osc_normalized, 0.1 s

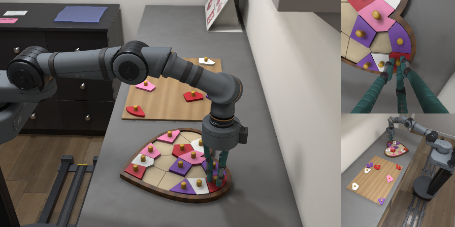R 725 -65 836, -1 -3 -100, 60 80 -3, 21. Base. Camera 655 -896 1622, -6 83 -56, 100 7 0

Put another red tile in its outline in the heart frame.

[0.000, 0.000, 0.000, 0.000, 0.000, 0.000, 0.58, 0.000, 0.000, 0.000]
